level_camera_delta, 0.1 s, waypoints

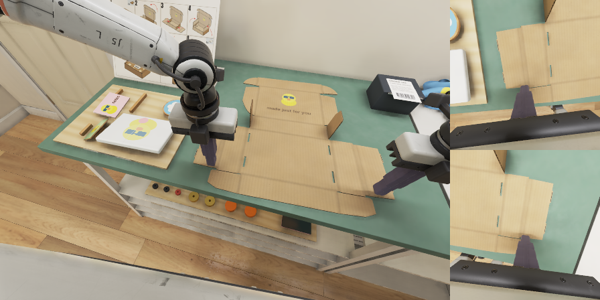R 367 415 204, -3 100 4, 98 4 -20, 0. L -35 414 287, 5 100 3, 98 -4 -20, 0. Base. Head 9 53. Camera 1234, 0 79 61, 100 0 0

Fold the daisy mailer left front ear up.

R511515475496499498501 L481515480497500505500 B500500500 E503500
